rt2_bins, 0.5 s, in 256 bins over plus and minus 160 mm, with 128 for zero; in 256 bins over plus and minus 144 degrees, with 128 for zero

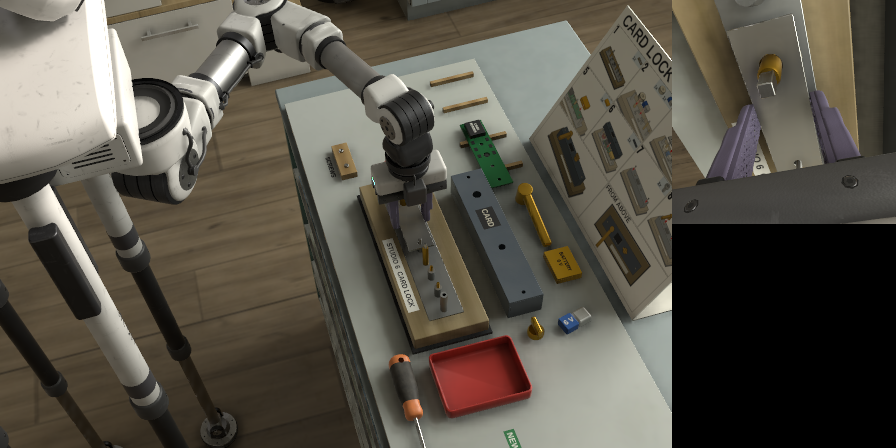R 608 -36 926, -1 0 -100, 100 -1 -1, 41. Base. Camera 374 -911 2013, 8 64 -77, 97 -24 -10

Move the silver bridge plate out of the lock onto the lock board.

0 129 128 152 128 128 128 179 128 128 128
